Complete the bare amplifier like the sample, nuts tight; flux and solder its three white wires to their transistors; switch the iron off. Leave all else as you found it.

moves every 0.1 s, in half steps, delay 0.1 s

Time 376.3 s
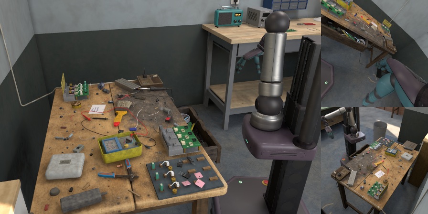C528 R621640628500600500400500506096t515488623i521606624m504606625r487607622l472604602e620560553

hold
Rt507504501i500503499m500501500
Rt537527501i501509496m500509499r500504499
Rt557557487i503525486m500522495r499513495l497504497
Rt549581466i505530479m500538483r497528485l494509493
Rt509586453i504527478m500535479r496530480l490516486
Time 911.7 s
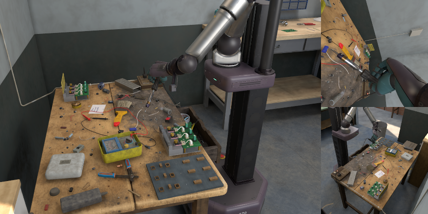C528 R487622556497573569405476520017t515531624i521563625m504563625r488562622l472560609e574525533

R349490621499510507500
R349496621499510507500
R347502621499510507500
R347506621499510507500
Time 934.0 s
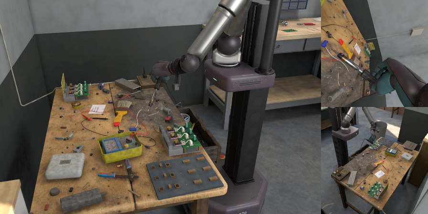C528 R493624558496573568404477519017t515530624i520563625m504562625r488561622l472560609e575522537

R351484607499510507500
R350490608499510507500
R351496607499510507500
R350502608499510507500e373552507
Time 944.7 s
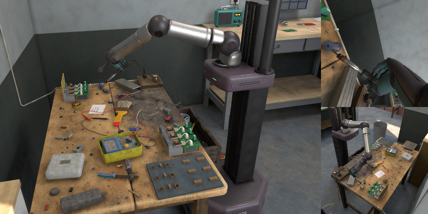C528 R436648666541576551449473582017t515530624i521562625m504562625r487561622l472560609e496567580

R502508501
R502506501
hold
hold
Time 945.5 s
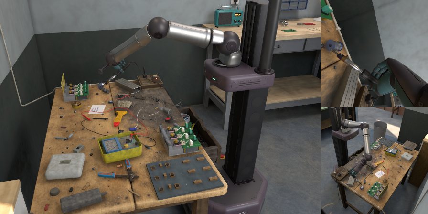C528 R435650666541576551449473582017t515530624i521563625m504562625r487561622l472560609e496568580

hold
hold
hold
R503492500
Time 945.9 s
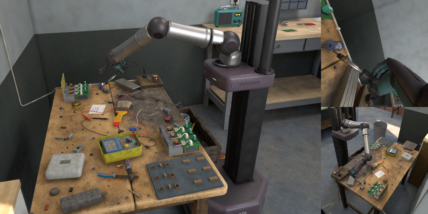C528 R435650666541576551449473582017t515530624i521563625m504562625r487561622l472560609e496568580

R503486500
R505484497
R508486494
R508496494
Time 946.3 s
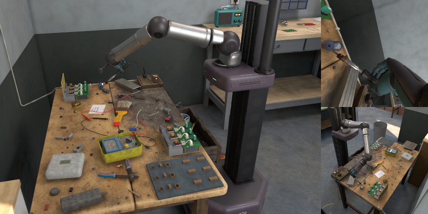C528 R436648666541576551449473582017t515530624i521563625m504562625r487561622l472560609e496567579

R505504494
R503508497
R501510498
hold
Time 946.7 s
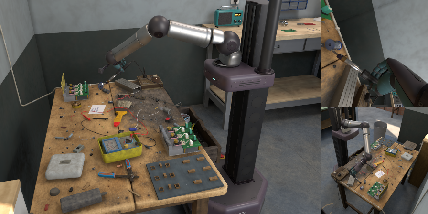C528 R436649665541576551449473582017t515530624i521563625m504562625r487561622l472560609e496567579

hold
hold
R503498500t500520493m500495498r500497499
hold
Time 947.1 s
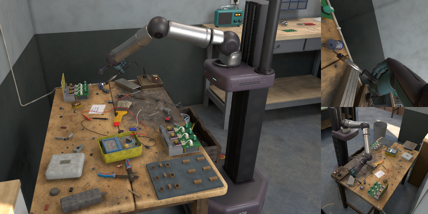C528 R436650665541576551449473582017t515530624i521563625m504562625r487561622l472560609e496568579

hold
hold
hold
hold
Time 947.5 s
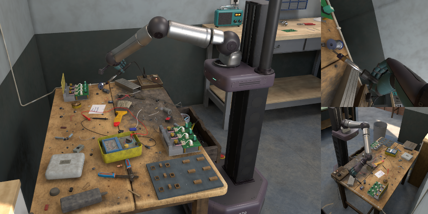C528 R436650665541576551449473582017t515530624i521563625m504562625r487561622l472560609e496568579

hold
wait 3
R502500501
hold
hold
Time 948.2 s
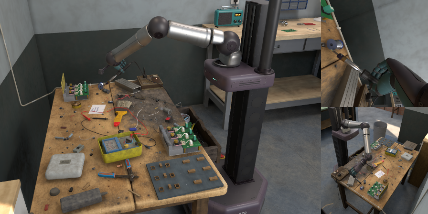C528 R436650665541576551449473582017t515530624i521563625m504562625r487561622l472560609e496568579

hold
hold
R503494500
R503488500e502490507
R501470498
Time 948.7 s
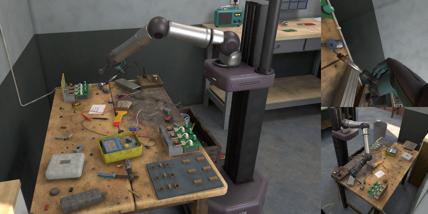C528 R436650665541576551449473582017t515530624i521563625m504562625r487561622l472560609e496568579

R503450497
R509428489
R519410477500496500500
R536404455500490500500
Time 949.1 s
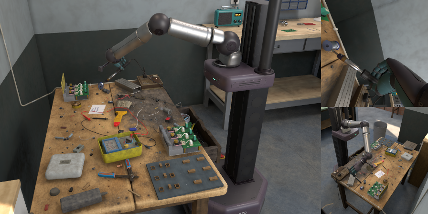C528 R437644665541576551449473582017t515530624i521563625m504562625r487561622l472560609e497563579

R554406430498484499500
R576422402500480497500
R593438379500474497500
R605454361500472494500
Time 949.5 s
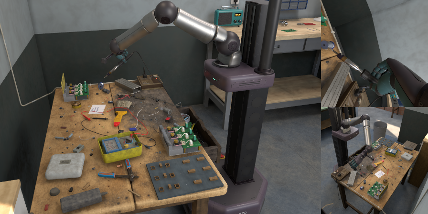C528 R444629654537576554442473577017t515530624i521563625m504562625r487561622l472560609e510544565

R613460355500468494500e627406401
R617468350500468494500e636412414
R618474349500468494500
R620480347500468494500
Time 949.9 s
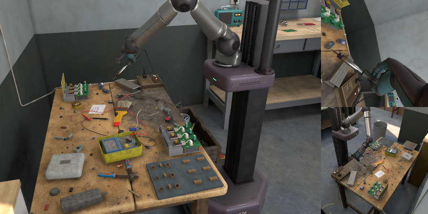C528 R461622632528575560429474566017t515530624i521563625m504562625r487561622l472560609e530530550

R620486347500468494500
R621492346500466494500
R621498348501466496500
R620504347502466494500e629456502
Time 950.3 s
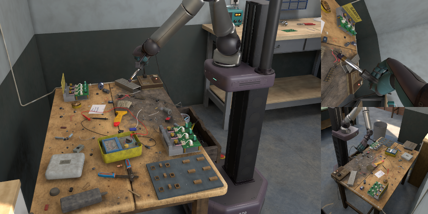C528 R476620611520575563419476554017t515530624i521563625m504562625r487561622l472560609e548523545

R620512347502468494500
R618518349502468494500
R618522349502468494500
R617526350501468496500
